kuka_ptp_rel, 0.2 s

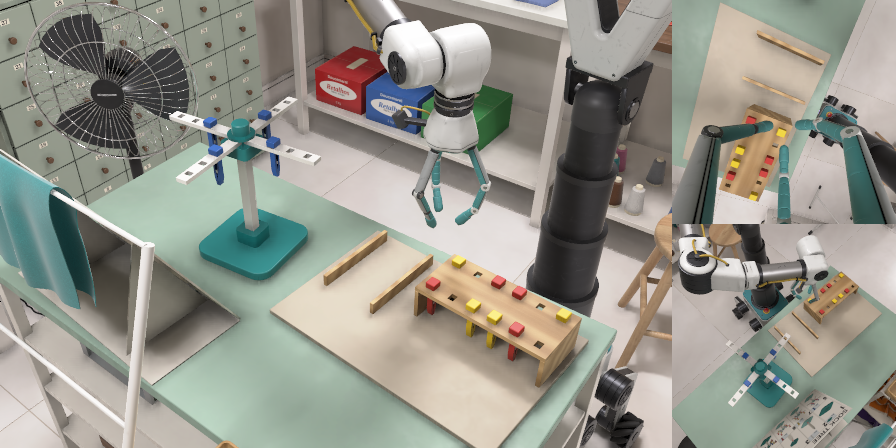R joints 98 26 -109 99 -86 74 74, 456 -12 172, 0 -1 -100, -100 4 0, 39, tips 0 -25 199, 23 13 200, -23 13 199. Torso joints 516. Base. Camera 1234 598 907, -52 -60 -61, -74 67 -2

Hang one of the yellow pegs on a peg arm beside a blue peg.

PTP_REL {A1 -1.67, A2 -2.12, A3 -1.38, A4 -1.40, A5 -1.32, A6 -2.00, A7 -1.78}
GRIP(38.8)
SET_torso({t1 -3.8})
